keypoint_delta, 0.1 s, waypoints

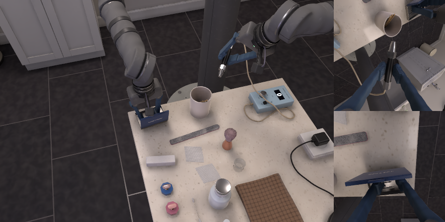R -76 832 594, 3 100 1, -93 4 -37, 28. L 173 650 693, -43 81 40, -83 -53 17, 17. Camera 1611, -2 80 60, 100 2 0

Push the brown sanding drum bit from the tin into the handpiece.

R496501498493501497509500504 L500499500515510497486492503
